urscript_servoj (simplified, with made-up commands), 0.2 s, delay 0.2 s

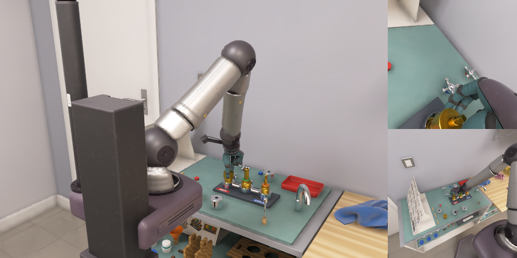R joints 22 51 28 108 18 -8 -50, 562 62 89, -1 1 -100, 93 38 -1, 34, tips 15 22 124, 25 70 125, 6 70 125, -10 43 56, -22 42 51. Torso joints 737. Base. Camera -608 -609 724, 77 56 -32, 58 -81 -1
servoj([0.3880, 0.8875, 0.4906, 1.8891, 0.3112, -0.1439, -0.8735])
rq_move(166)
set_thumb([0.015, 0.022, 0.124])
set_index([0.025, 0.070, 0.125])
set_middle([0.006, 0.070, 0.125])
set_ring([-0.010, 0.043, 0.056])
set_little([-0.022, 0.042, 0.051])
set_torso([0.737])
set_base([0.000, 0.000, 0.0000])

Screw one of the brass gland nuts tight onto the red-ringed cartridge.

servoj([-0.1209, 0.8182, 0.1394, 1.8888, 1.3161, -0.4681, -0.8030])
rq_move(205)
set_thumb([0.019, 0.055, 0.112])
set_index([0.022, 0.053, 0.120])
set_middle([0.006, 0.054, 0.119])
set_ring([-0.010, 0.042, 0.057])
set_little([-0.021, 0.041, 0.052])
set_base([0.000, 0.000, 0.0001])
